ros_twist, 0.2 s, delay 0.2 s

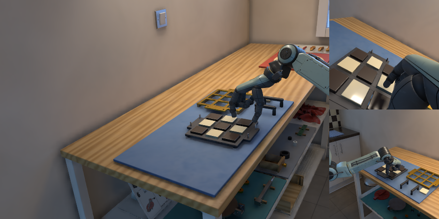R 538 -106 61, 5 20 -98, 100 3 6, 38, tips 19 17 149, 19 96 150, 8 52 88, -13 49 79. Camera 101 884 559, 58 -71 -39, -79 -60 -9

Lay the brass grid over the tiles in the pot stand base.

twist: {linear: {x: 0.133, y: -0.153, z: 0.036}, angular: {x: 0.10, y: 0.04, z: 0.00}}
gripper: {position: 0.059}
thumb: {thumb_x: 0.000, thumb_y: -0.022, thumb_z: 0.000}
index: {index_x: 0.000, index_y: 0.023, index_z: 0.001}
middle: {middle_x: -0.005, middle_y: 0.000, middle_z: 0.003}
ring: {ring_x: 0.000, ring_y: 0.000, ring_z: 0.000}
